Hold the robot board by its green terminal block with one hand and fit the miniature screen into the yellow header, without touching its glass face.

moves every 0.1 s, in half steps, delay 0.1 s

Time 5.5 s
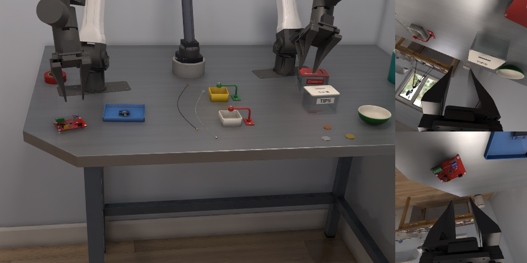C528 R440634530522587455594494534036 L583627578487573433595528512036

R441546534498472510500 L421502481485550485500
R465540521 L423504483485550485500
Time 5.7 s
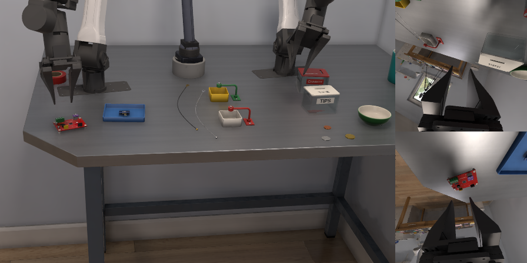C528 R431639534520588458592498539036 L575627577479571433597525496036

R482530511 L423504487483552485500
L424504489483552485500
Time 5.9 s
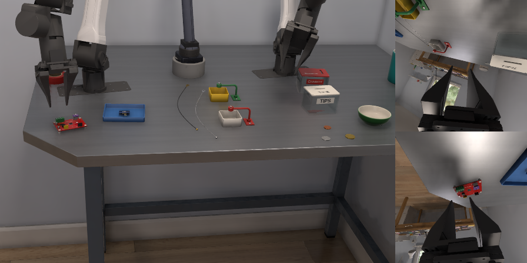C528 R429641537521589459591498542036 L570627576474570434596523486036

R498506492 L422504491483552485500
L418504493483554485500
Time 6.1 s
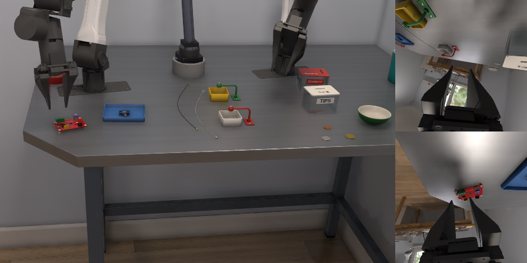C528 R428644538522589460589499545036 L562628576466569437593519470036

L414504497483554485500
L412504499484554487500
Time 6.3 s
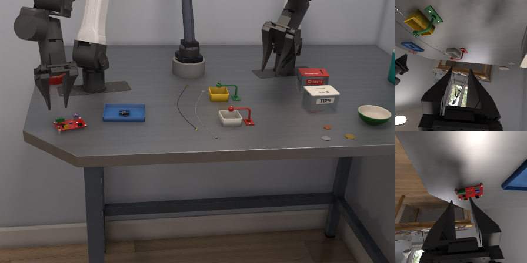C528 R428644537522589459589500546036 L556629576459569440589515457036

L408504503484552487500
L402502508484552487500
